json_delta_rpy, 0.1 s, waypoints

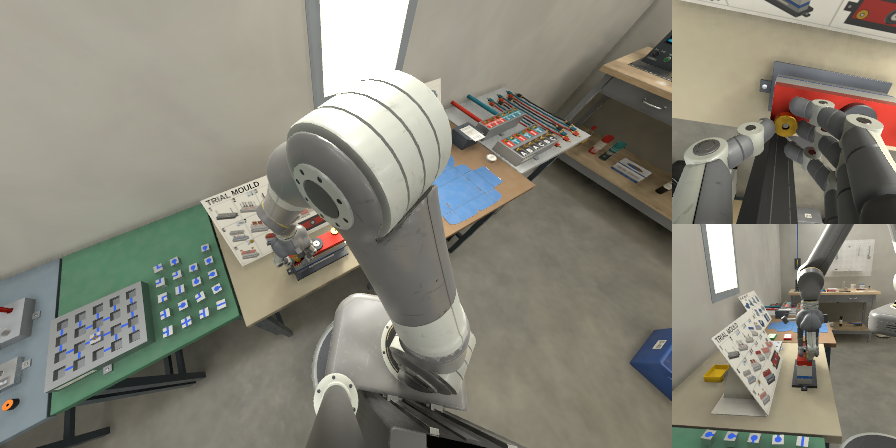R 284 356 136, 0 0 -100, 72 -69 0, 23, tips 0 -22 175, 30 14 175, 0 24 178, -30 12 175. Base. Camera 6 168 860, 51 9 -85, 17 -99 0

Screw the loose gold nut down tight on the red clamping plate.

{"arm": {"position": {"x": 3.9, "y": 0.3, "z": 0.4}, "rotation": {"roll": 0.1, "pitch": 0.0, "yaw": -26.5}, "grip": 0.05, "thumb": {"thumb_x": 0.0, "thumb_y": 11.5, "thumb_z": -3.5}, "index": {"index_x": 0.0, "index_y": 1.5, "index_z": 1.1}, "middle": {"middle_x": 0.0, "middle_y": -12.6, "middle_z": -3.9}, "ring": {"ring_x": 0.0, "ring_y": 0.3, "ring_z": 0.3}}, "base": {"forward": 1.1, "left": 0.0, "turn_left": 0.0}}
